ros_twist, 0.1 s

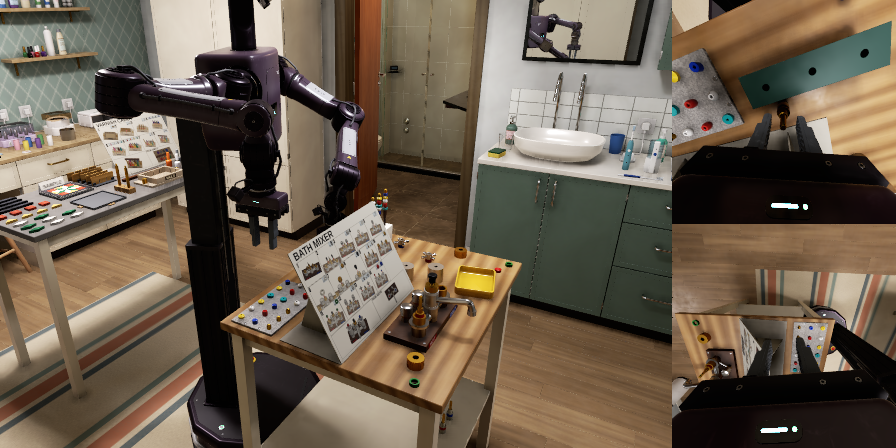R 204 -470 312, 0 0 -100, -96 29 0, 34. L 321 -86 69, 0 0 -100, 74 67 0, 35. Base. Camera 494 -1507 814, -11 91 -40, 99 12 -1

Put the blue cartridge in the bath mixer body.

right_twist: {linear: {x: 0.000, y: 0.000, z: 0.000}, angular: {x: 0.00, y: 0.00, z: 0.00}}
right_gripper: {position: 0.034}
left_twist: {linear: {x: 0.003, y: 0.003, z: -0.106}, angular: {x: 0.00, y: 0.00, z: 0.00}}
left_gripper: {position: 0.035}
cmd_vel: {linear: {x: 0.000, y: 0.000}, angular: {z: 0.00}}
